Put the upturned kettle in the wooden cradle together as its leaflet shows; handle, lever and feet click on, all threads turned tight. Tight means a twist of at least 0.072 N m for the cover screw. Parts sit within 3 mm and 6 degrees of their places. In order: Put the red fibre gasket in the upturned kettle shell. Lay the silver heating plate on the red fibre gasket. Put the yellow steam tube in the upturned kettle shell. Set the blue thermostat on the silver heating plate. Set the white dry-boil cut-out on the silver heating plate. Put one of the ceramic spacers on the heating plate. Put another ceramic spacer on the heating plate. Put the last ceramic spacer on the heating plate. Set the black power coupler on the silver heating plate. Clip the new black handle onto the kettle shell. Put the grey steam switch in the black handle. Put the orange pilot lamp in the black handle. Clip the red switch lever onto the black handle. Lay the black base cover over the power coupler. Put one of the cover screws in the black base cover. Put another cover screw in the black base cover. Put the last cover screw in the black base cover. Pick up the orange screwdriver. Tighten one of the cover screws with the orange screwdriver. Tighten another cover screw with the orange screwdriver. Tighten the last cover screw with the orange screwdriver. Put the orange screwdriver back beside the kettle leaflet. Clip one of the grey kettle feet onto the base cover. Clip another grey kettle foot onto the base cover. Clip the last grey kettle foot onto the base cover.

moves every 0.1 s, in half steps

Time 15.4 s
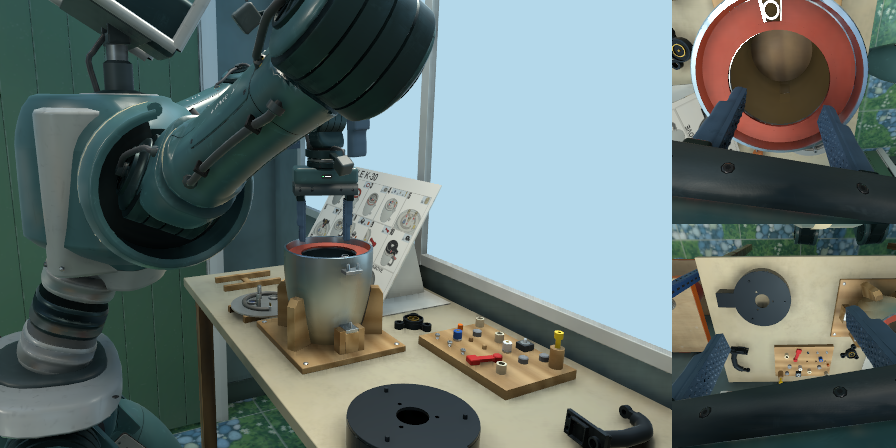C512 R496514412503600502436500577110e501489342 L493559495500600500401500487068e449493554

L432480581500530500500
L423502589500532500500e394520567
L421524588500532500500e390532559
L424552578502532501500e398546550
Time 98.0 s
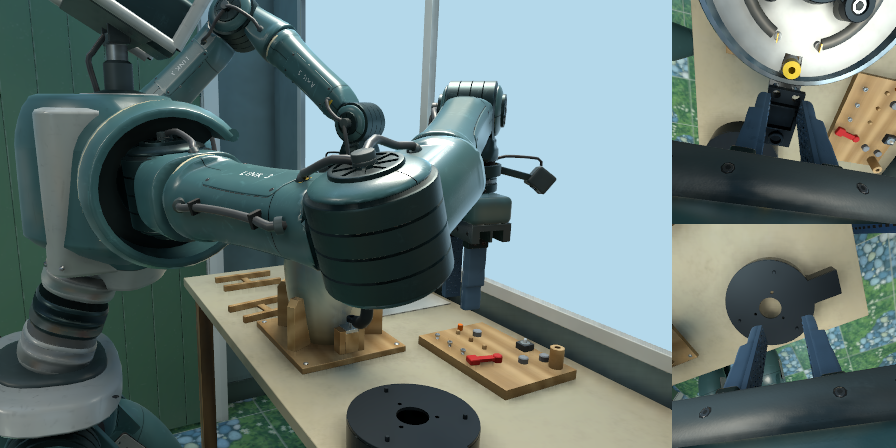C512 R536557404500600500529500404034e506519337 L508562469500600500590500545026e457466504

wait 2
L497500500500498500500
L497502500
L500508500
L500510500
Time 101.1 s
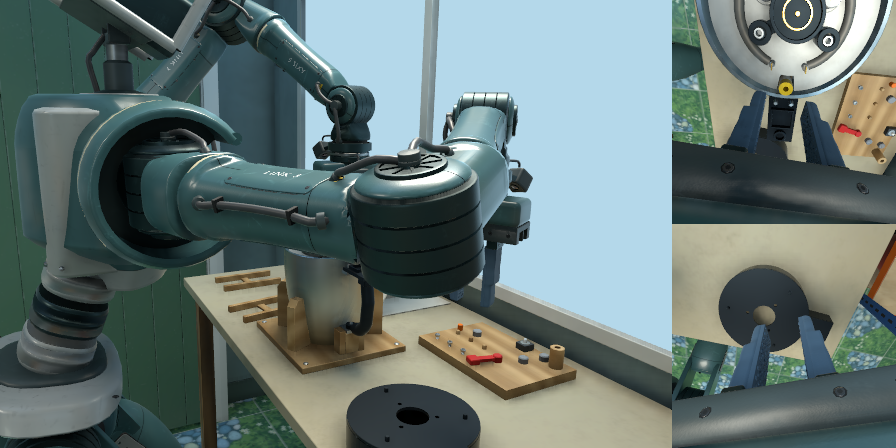C512 R543560414500600500585500448028e514520345 L504555477500600500595500532034e450461512

R543524567500420500500e546502560 L441478605499530502500
R546526570500422500500e544502563 L438486608499528502500e432508618
R549532572501420498500 L436492608502528501500e431538641
R551532576501420498500 L437496609502526501500e429564647
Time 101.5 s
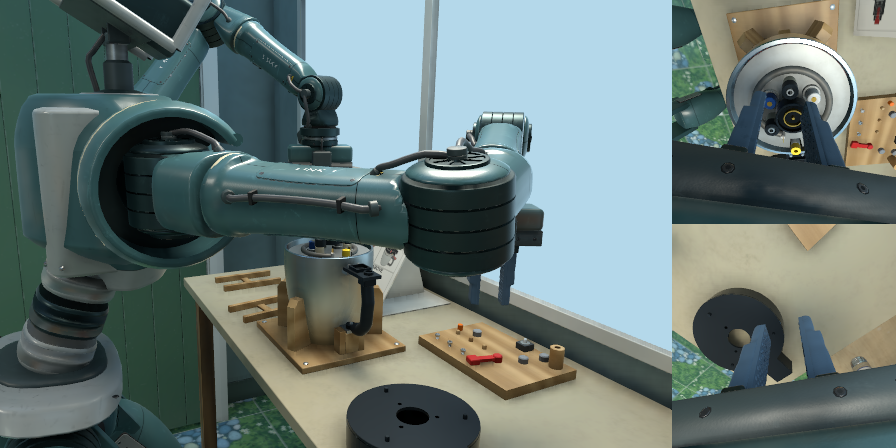C512 R552566429500600500600500505028e524521359 L490551499500600500599500510034e435463537

R551536576501420498500 L439500610502526501500e419570628
R552538575501420498500 L439504610502526501500e410576607
R552540575501420498500 L437506609502526501500e405590595
R549542575500422497500 L437508609502524501500e401602581
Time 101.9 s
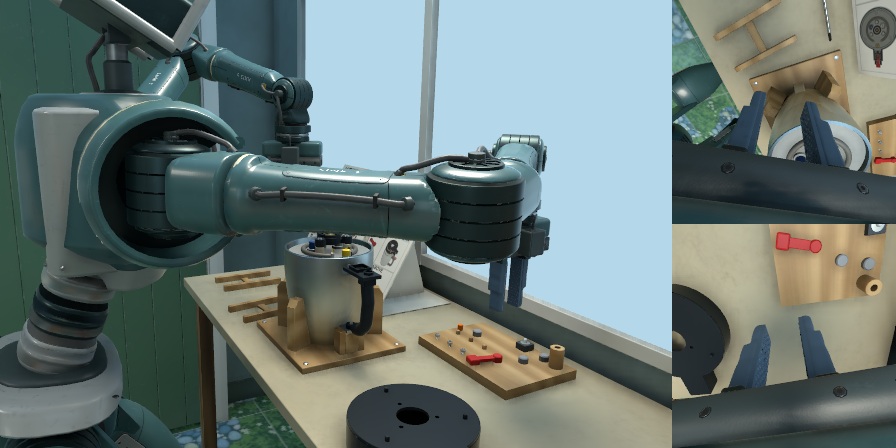C512 R563574445499600500580500560028e531524377 L477552523501600500600499490034e415480562

R548544574500422497500 L439512610502526501500e399600561
R547544571501420498500 L439514610502528501500
R548544567501420498500 L439518603500530503500e406590525
R544544563501420498500 L446520593500530503500
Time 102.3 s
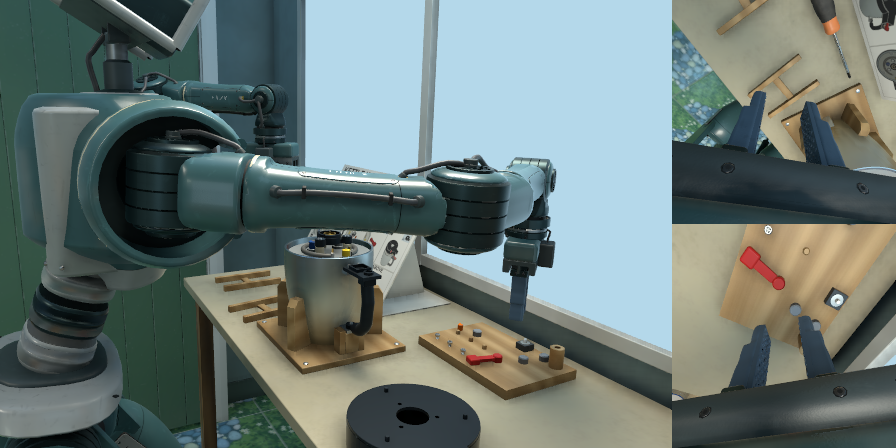C512 R573584461500600500533500594028e533527397 L463555545501600500595499470034e393501572

R539542556501420498500 L462520567502528501500
R534540547500422497500 L478518539502522501500
R526536535500426497500 L490512518502512501500
R518528525501432498500
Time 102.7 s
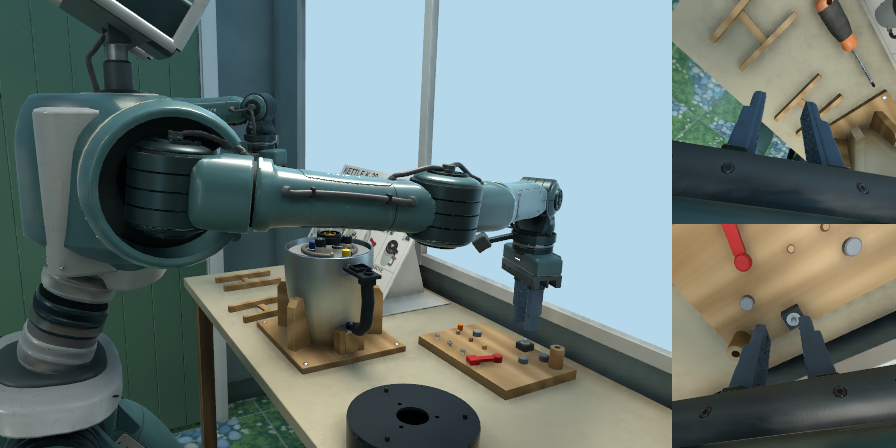C512 R580593471500600500476500597028e531530415 L458558555500600500589500455034e385509573

R510518513500450500500 L502500501
R505510504500468500500
R502504501500484500500 L501500498500500500500
hold
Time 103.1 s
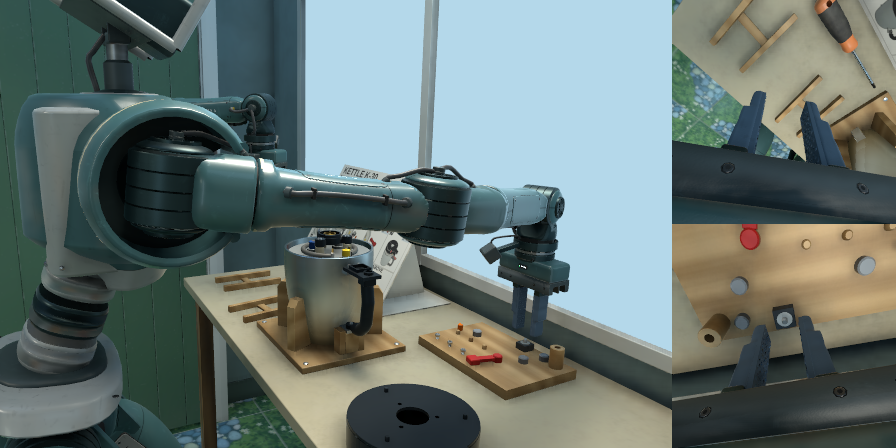C512 R582595473499600500451500587028e529532420 L458559555500600500589500455034e385509573

R500500500 L500500500
hold
R500502500
R500508500500504497500
R500518500500508497500
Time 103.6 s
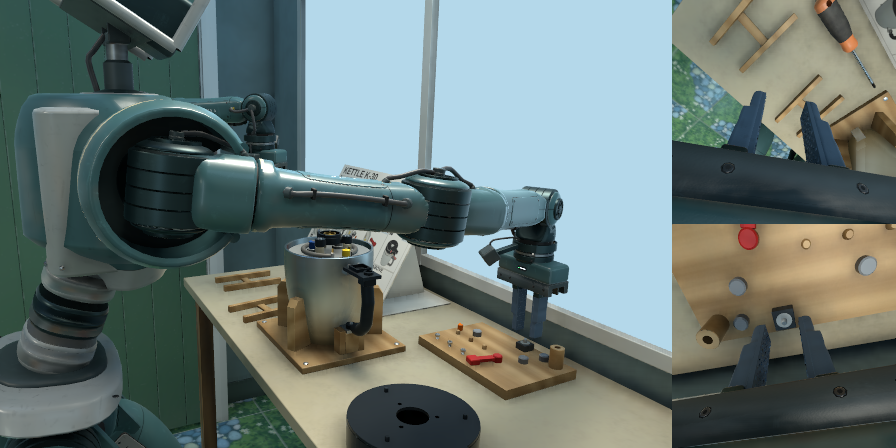C512 R581597473500600500452501588028e529532419 L458559555500600500589500455034e385509573

R500524500
R500526500500504500500
R500522500
R500516500500502500500
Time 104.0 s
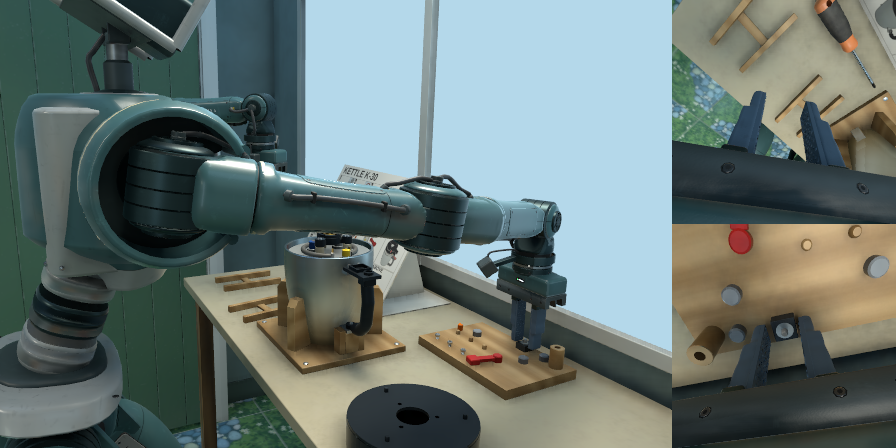C512 R581602473500600500455501589028e529534420 L458559555500600500589500455034e385509573

hold
hold
hold
R500500500500500500488
hold
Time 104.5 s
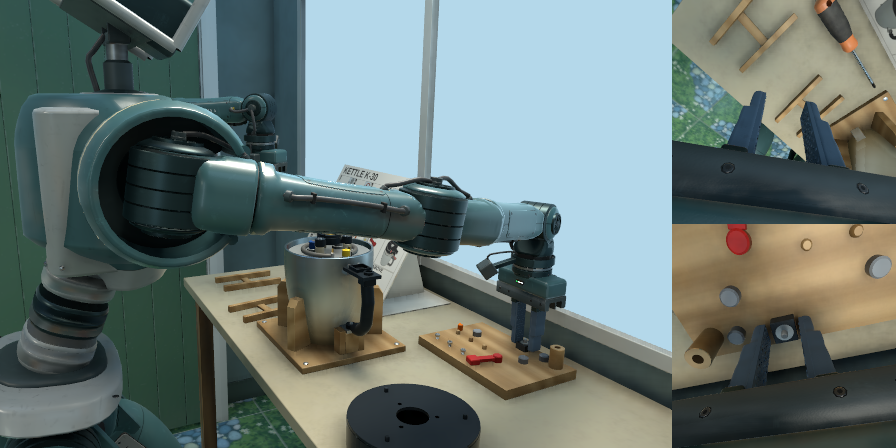C512 R581602473501600500455501589025e528535421 L458559555500600500589500455034e385509573

hold
hold
R500492500
R500478500
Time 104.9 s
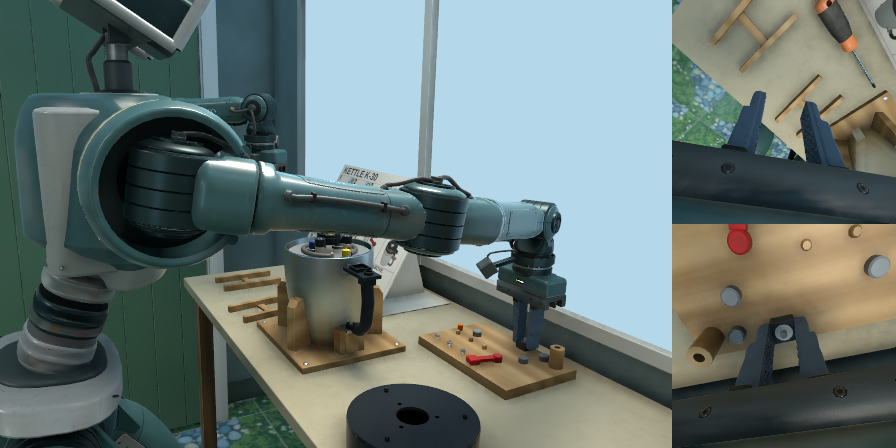C512 R581601473501600499455501589021e529535420 L458559555500600500589500455034e385509573

R490462499
R473448498
R450440494
R426436492
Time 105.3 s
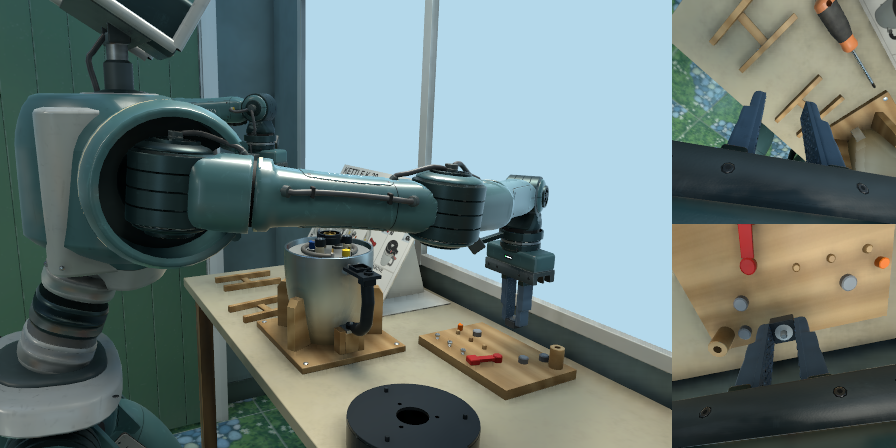C512 R574590472501600500455501589021e532530411 L458559555500600500589500455034e385509573

R410436489
R401436490
R400440492
R398442490
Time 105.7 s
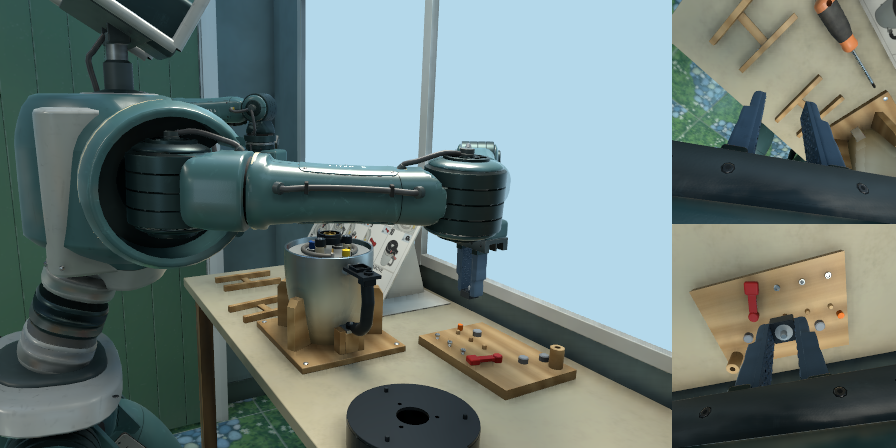C512 R553576470502600500455501589021e533524398 L458559555500600500589500455034e385509573

R398446490
R396448491
R393452491
R391456490
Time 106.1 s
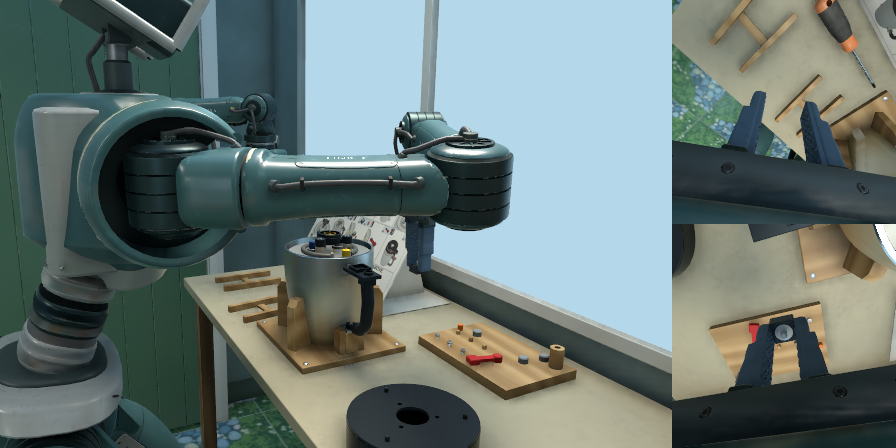C512 R531565468502600500455500589021e533520393 L458559555500600500589500455034e385509573

R393464491
R400474492
R417486493
R446500496
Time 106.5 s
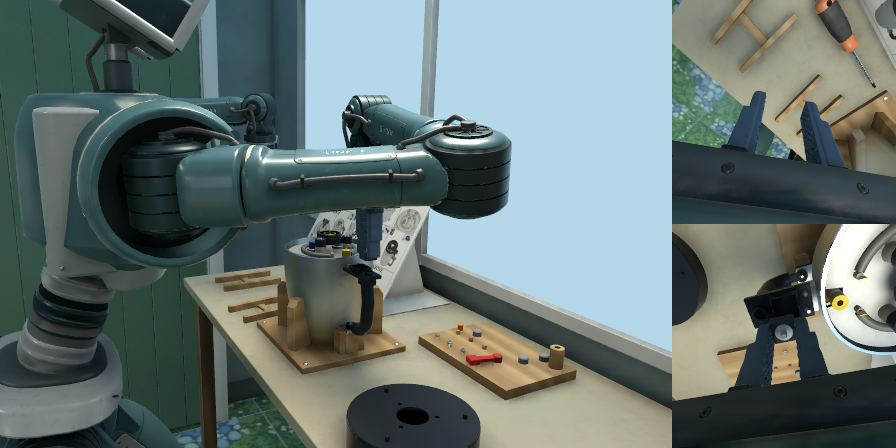C512 R511560466501600500455500589021e533517394 L458559555500600500589500455034e385509573

R472508500
hold
R497502500
hold
hold
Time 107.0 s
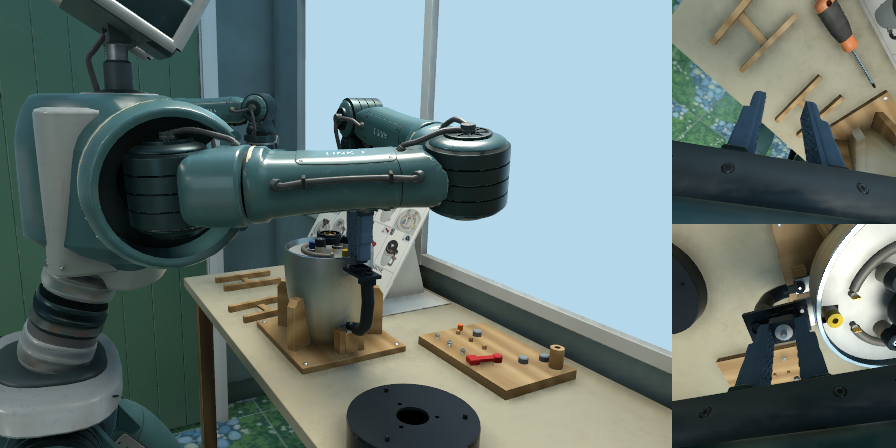C512 R509561466501600500455500589021e533517395 L458559555500600500589500455034e385509573

R503502500499498502500
R503504500499496502500
R503508500
R502510501
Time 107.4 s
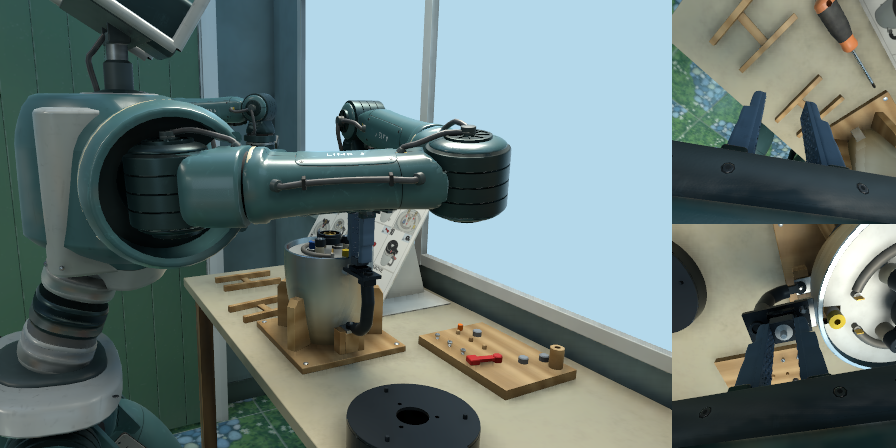C512 R510562466500600500454500589021e533518395 L458559555500600500589500455034e385509573

R500510500
R500510500
R500510500
R500510500
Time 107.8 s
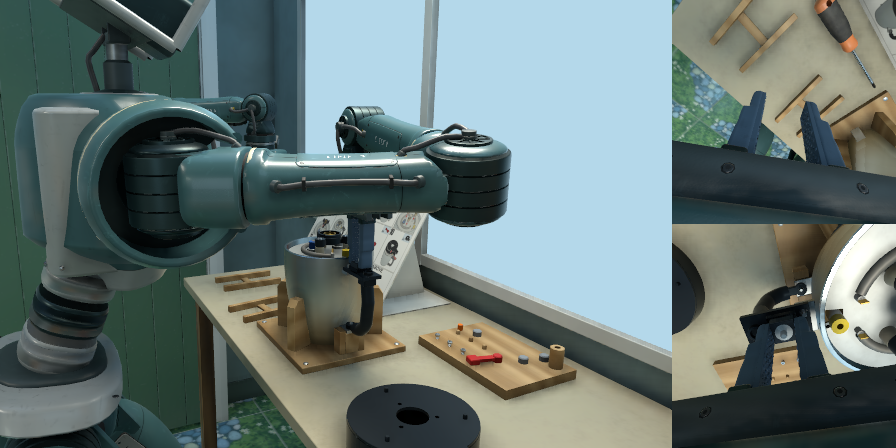C512 R510564466500600500454500589021e533519395 L458559555500600500589500455034e385509573

R500508500e500494497
Re500494497
hold
hold
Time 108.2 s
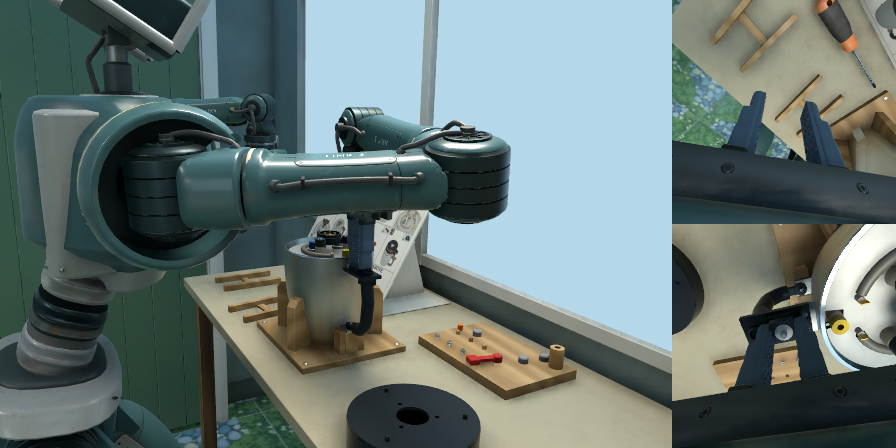C512 R510565466500600500454500589021e533518395 L458559555500600500589500455034e385509573

hold
R500500500500500500500
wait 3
R500500500500500500510
R500500500500500500507
hold
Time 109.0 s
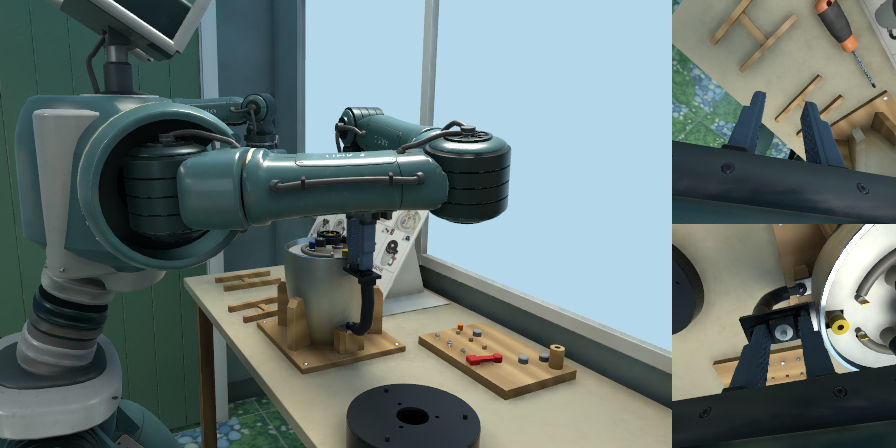C512 R509565466500600500454500589028e533518395 L458558555500600500589500455034e385509573

hold
R500494500
R500482500
R502470501500504500500
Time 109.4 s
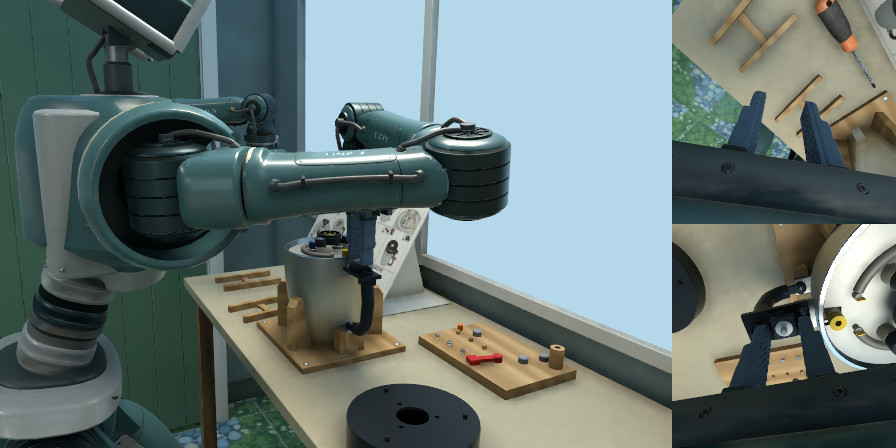C512 R510562466500600500454500589028e533517395 L458558555500600500589500455034e385509573

R507466504499514502500
R521476512500526500500
R546502526500540500500
R570528541500550500500
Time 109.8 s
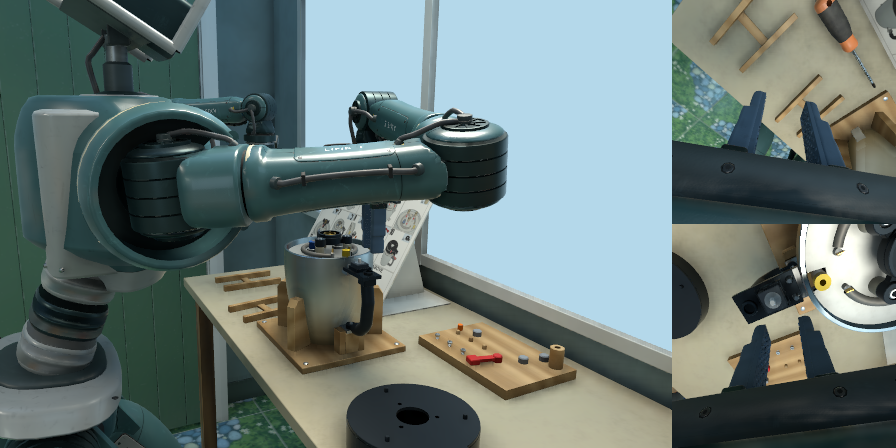C512 R517560470500600500476500597028e533515397 L458558555500600500589500455034e385509573

R587550549500554500500
R593562552500552500500
R593568552500548500500
R594572553501546498500
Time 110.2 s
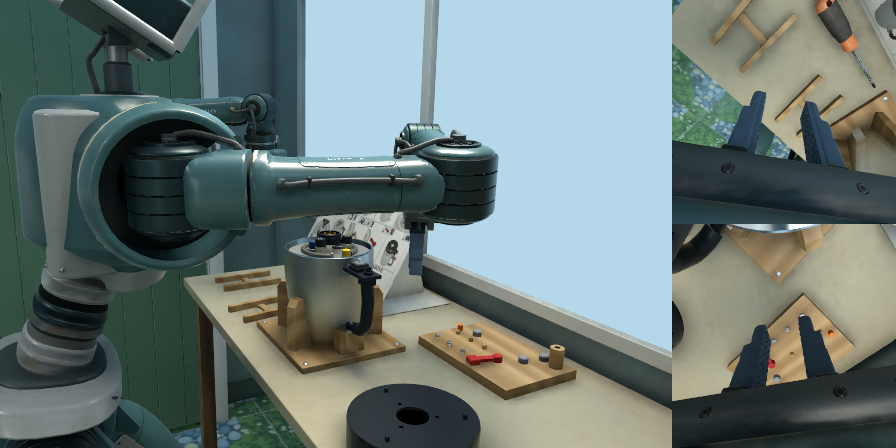C512 R536573481499600499514501599028e533521405 L458558555500600500589500455034e385509573

R591576550501546498500
R585580548501546498500
R579582546501548498500
R566574537501546498500
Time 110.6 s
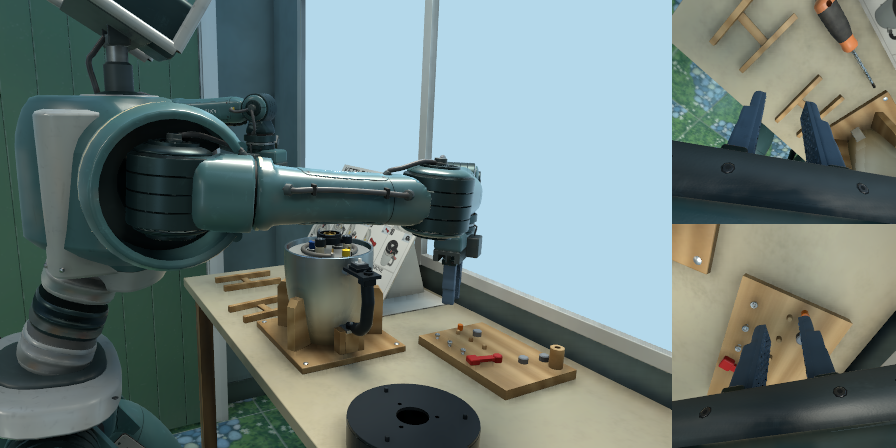C512 R554590491499600499547502588028e530529418 L458559555500600500589500455034e385509573

R540552523503538497500
R518530513503526497500
R506514505501512498500
hold
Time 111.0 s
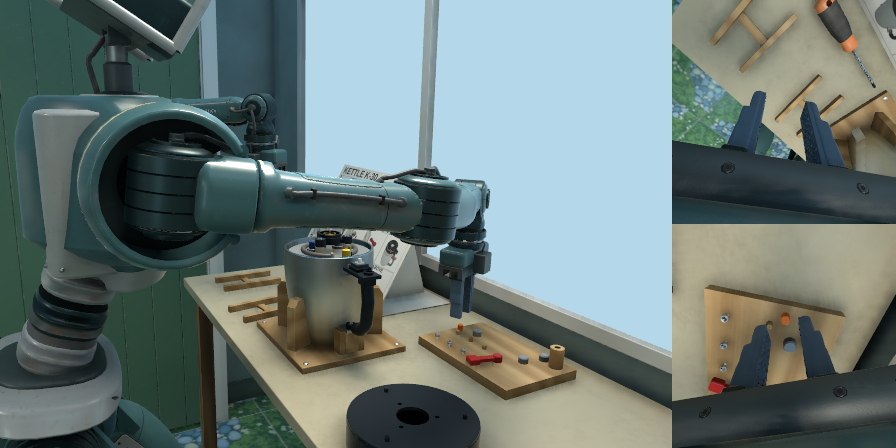C512 R558596493499600500561500579028e528532424 L458559555500600500589500455034e385509573

R500500500
hold
R500502500500500500488
R502510501501502498500
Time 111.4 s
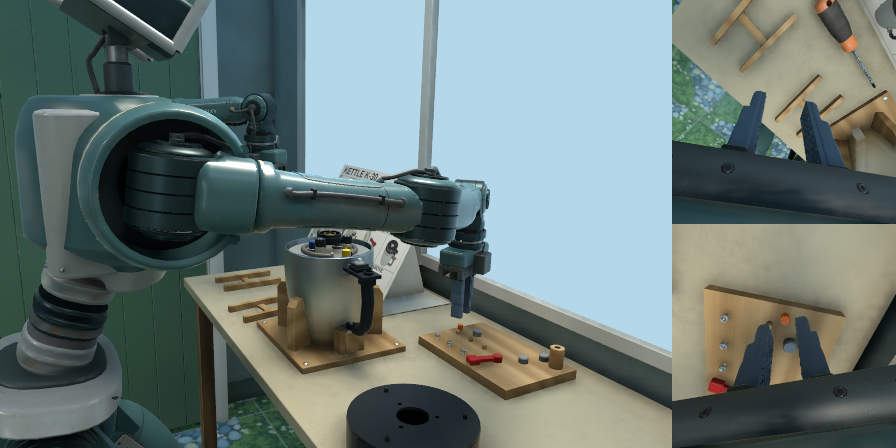C512 R558596493500600500561500579018e528533424 L458559555500600500589500455034e385509573

R502518501
R501524498
R500522500
R500518500
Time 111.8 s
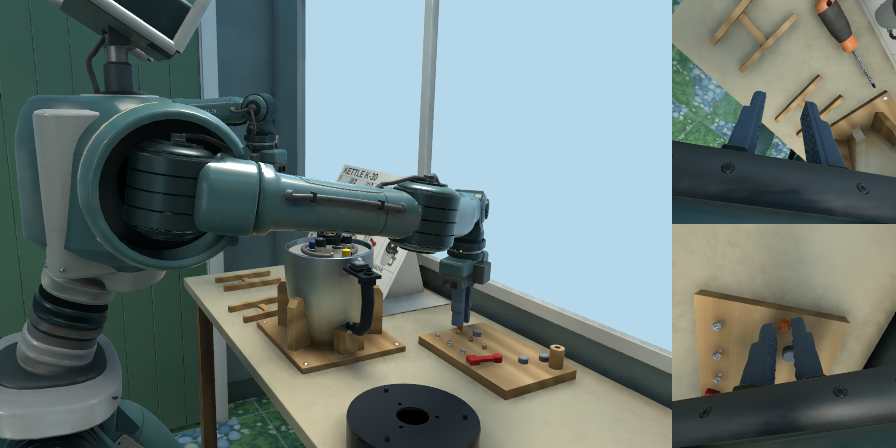C512 R558601493500600501561499579016e527535424 L458559555500600500589500455034e385509573

R500512500
hold
hold
R499500502500500500491
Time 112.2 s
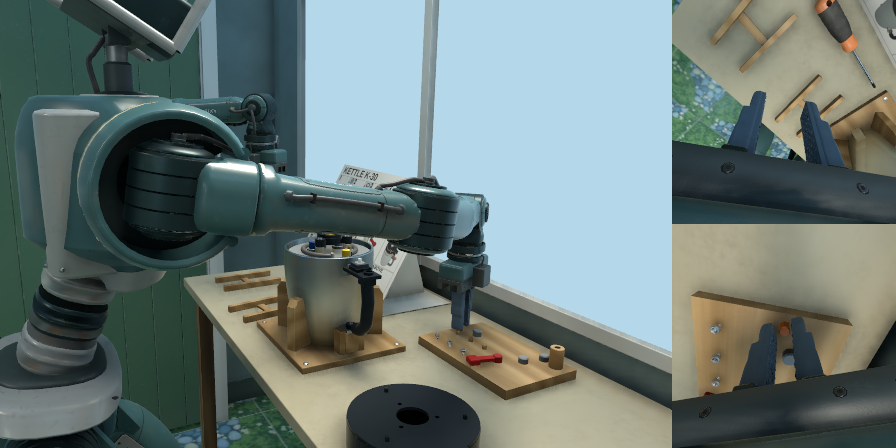C512 R558602493500600500561500579016e527535425 L458559555500600500589500455034e385509573

hold
hold
hold
hold
R502490501
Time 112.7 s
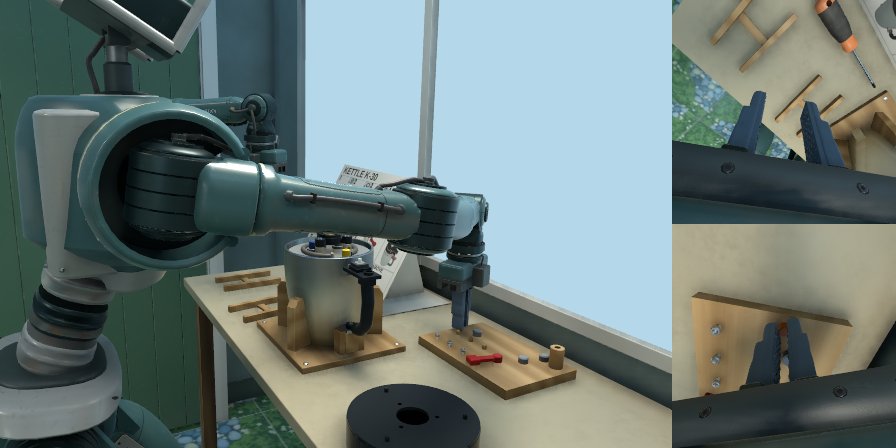C512 R558602493500600500561500579009e527535425 L458559555500600500589500455034e385509573

R500474500
R491454492500506500500
R479438482500512500500
R463428466500516500500
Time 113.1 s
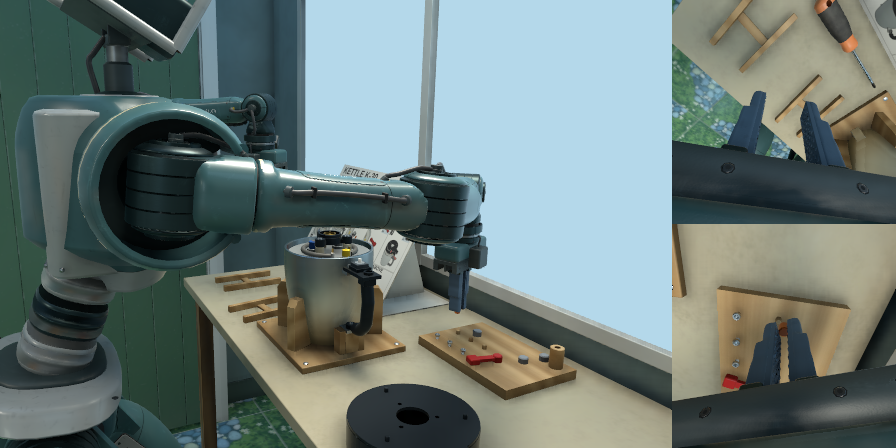C512 R555591491501600501566499575009e529531421 L458559555500600500589500455034e385509573

R446424455499518502500
R436424446499518502500
R431426442499516502500
R430432441499516502500
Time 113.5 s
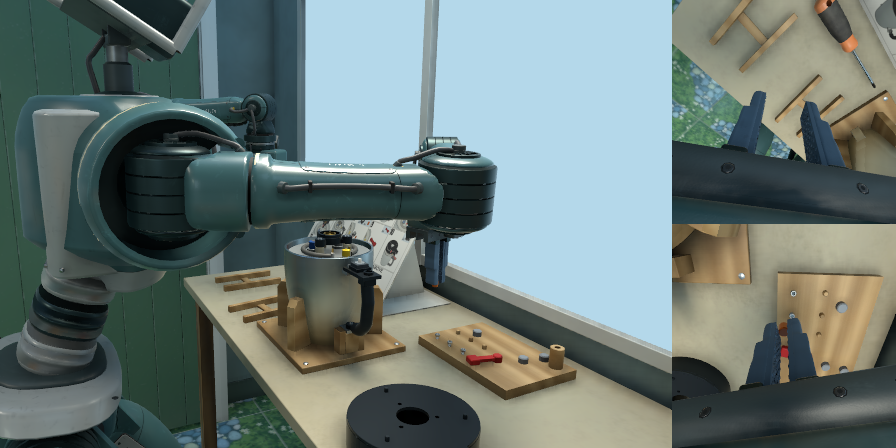C512 R541575479501600501575499566009e533524406 L458559555500600500589500455034e385509573

R427438441499516502500
R421442442499516502500e501468443
R415448442499516502500
R416458445499518502500
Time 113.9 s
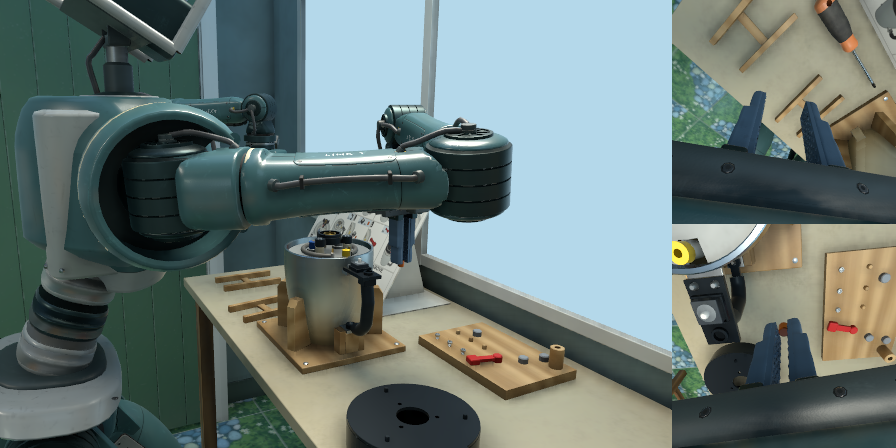C512 R524562467501600501582499557009e533517393 L458559555500600500589500455034e385510573

R421470452497518503500
R439488464497518503500
R461504478499516502500
R482508490
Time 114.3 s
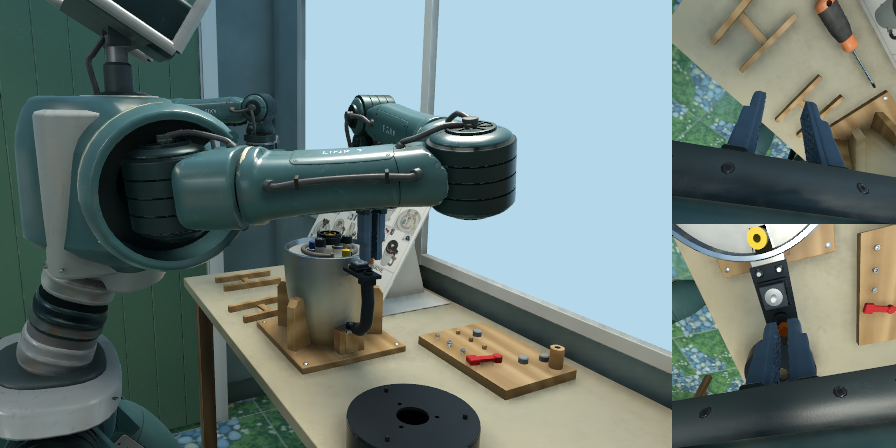C512 R513560460501600500589499546009e533516388 L458559555500600500589500455034e385510573

R494504498
hold
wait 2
R499504502
R500506503502502501500
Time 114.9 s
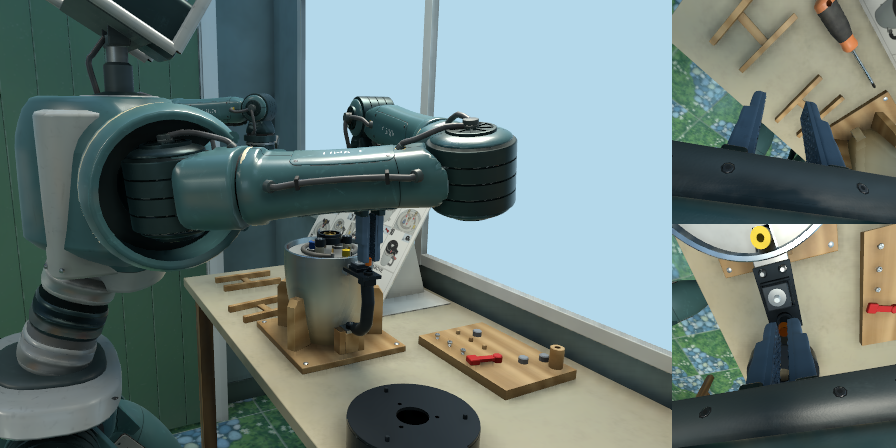C512 R512561460500600500589500546009e533516388 L458559555500600500589500455034e385509573

R500510503
R502510501
R500510500
R500510500
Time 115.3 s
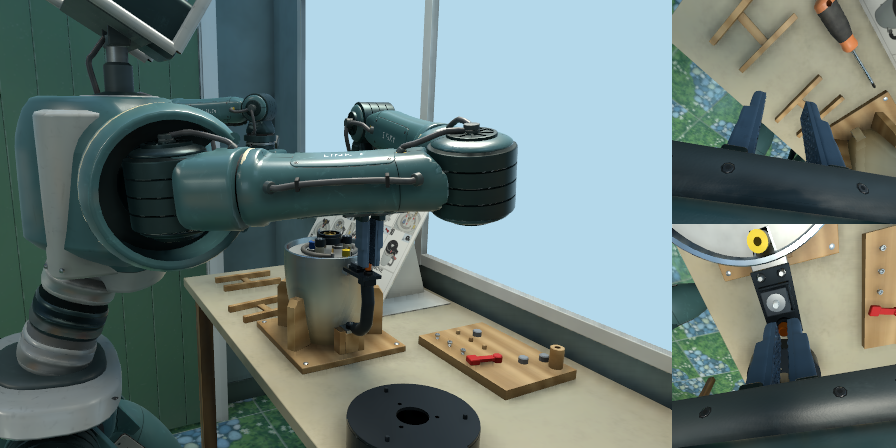C512 R513563460500600500589500546009e533517388 L458559555500600500589500455034e385510573

R500512500
R500512500
R500500500
hold
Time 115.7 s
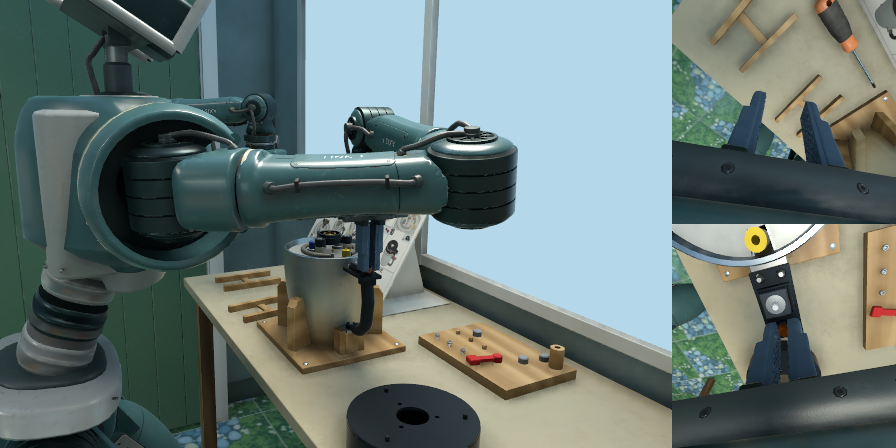C512 R513564460500600500589500546009e533518388 L458559555500600500589500455034e385510573

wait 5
R502502501
R502504501
R500504503
hold
R497504503
